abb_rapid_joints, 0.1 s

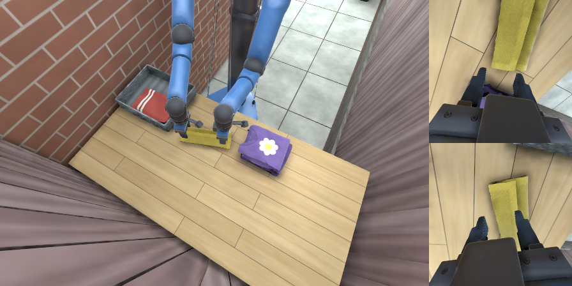R joints -26 50 36 0 -90 97, 619 50 121, -7 -2 -100, -94 -32 7, 50. L joints 2 24 83 1 -110 -73, 560 227 121, -7 -2 -100, -94 -32 7, 50. Torso joints 743. Base. Camera 938 417 977, -35 -23 -91, -49 87 -3
T_ROB_R: MoveAbsJ [-26.1,50.0,36.3,0.5,-90.3,97.2], vmax, fine, tool0;
T_ROB_R: g_MoveTo 49.8;
T_ROB_L: MoveAbsJ [1.8,23.6,82.9,1.0,-110.3,-72.8], vmax, fine, tool0;
T_ROB_L: g_MoveTo 50.2;
Set_torso [742.7];
Set_base [0.0,0.0,0.0];

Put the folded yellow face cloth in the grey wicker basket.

T_ROB_R: MoveAbsJ [-26.0,49.7,38.0,0.5,-91.7,97.2], vmax, fine, tool0;
T_ROB_L: MoveAbsJ [1.8,23.9,83.6,1.0,-111.2,-72.7], vmax, fine, tool0;
Set_torso [717.6];
Set_base [0.0,0.1,0.0];
